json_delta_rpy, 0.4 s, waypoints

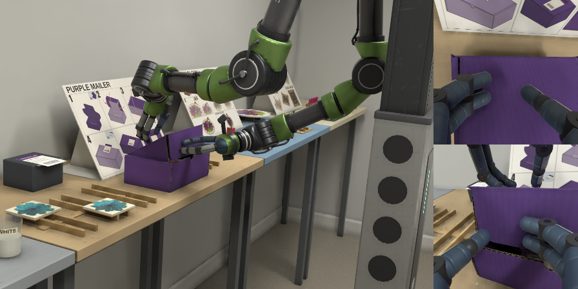R 480 -26 119, 92 35 -19, 36 -93 0, 34, tips 0 -26 145, 12 24 146, -12 26 147. L 593 -16 145, 35 -31 -89, -12 -95 29, 32, tips 0 25 145, 12 -24 147, -12 -24 146. Base. Camera -290 1416 491, 41 -88 -21, -90 -44 6

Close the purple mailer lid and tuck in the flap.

{"right": {"position": {"x": -8.0, "y": 0.6, "z": -7.9}, "rotation": {"roll": 0.1, "pitch": -0.6, "yaw": 0.1}, "grip": 0.26, "thumb": {"thumb_x": 0.0, "thumb_y": 0.3, "thumb_z": -0.1}, "index": {"index_x": 0.0, "index_y": 0.1, "index_z": 0.5}, "middle": {"middle_x": 0.0, "middle_y": -1.4, "middle_z": 0.4}}, "left": {"position": {"x": -11.9, "y": 0.3, "z": -12.4}, "rotation": {"roll": -0.1, "pitch": 0.4, "yaw": 0.1}, "thumb": {"thumb_x": 0.0, "thumb_y": -0.3, "thumb_z": 0.1}, "index": {"index_x": 0.0, "index_y": -0.1, "index_z": 0.0}, "middle": {"middle_x": 0.0, "middle_y": -0.9, "middle_z": 0.4}}}
